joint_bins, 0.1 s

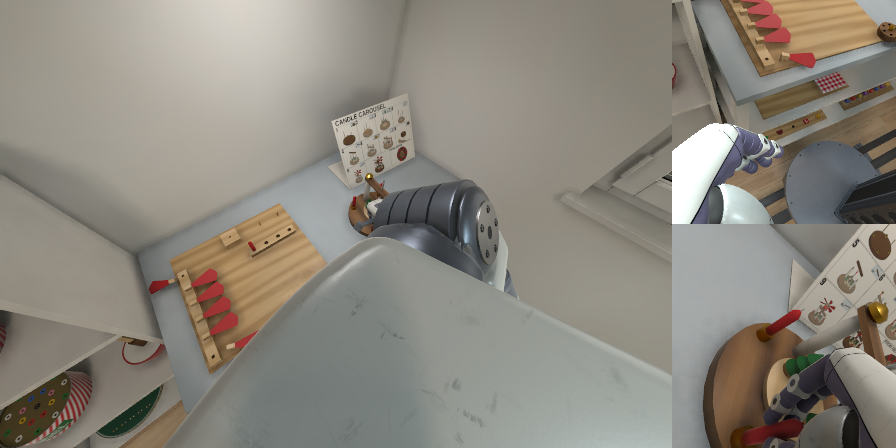R joints -40 12 39 117 11 -54 17, 219 -550 843, -9 -16 -98, 76 -65 3, 6, tips 14 35 124, 24 56 126, 6 56 125, -10 42 60, -21 41 54. L joints -57 39 48 133 95 -92 -11, 151 333 1006, -57 -36 -74, -79 49 37, 96, tips 15 12 123, 21 -106 124, 4 -106 125, -13 -107 122, -28 -104 102. Torso joints 821. Base. Head -58 55. Camera 88 -61 1521, 30 -49 -82, -85 -53 0

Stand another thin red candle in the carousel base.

129 127 127 125 126 131 128 0 128 128 128 128 128 128 128 128 128 128 128 128 128 128 128 128 128 128 128 128 128 128 255 128 128 128 128 128 128 128 128 128 128 128 128 128 128 128 128 128 128 128 128 128
